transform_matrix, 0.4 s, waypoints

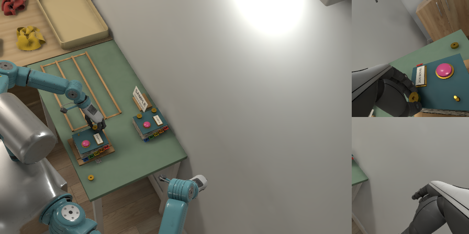R 467 -413 334, 0 0 -100, 100 -9 0, 72, tips 15 -12 123, 16 106 124, 6 44 74. L 467 165 86, 0 1 -100, -34 94 1, 17, tips 16 -30 124, 24 -62 126, 6 -62 125. Base. Camera -103 -664 1665, 47 33 -82, 70 -70 12
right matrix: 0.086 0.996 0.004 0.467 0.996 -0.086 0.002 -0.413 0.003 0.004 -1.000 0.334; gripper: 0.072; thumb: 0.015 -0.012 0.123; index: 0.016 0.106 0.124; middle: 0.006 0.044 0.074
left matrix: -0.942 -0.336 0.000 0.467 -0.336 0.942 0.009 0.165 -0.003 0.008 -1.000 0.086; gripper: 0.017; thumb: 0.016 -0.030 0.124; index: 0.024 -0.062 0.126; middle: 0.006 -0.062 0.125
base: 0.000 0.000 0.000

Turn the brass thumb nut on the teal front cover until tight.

right matrix: 0.086 0.996 0.004 0.467 0.996 -0.086 0.003 -0.413 0.003 0.004 -1.000 0.334; gripper: 0.071
left matrix: -0.888 0.459 0.002 0.467 0.459 0.888 0.003 0.165 0.000 0.004 -1.000 0.086; gripper: 0.003; thumb: 0.016 -0.045 0.119; index: 0.023 -0.054 0.124; middle: 0.006 -0.056 0.123
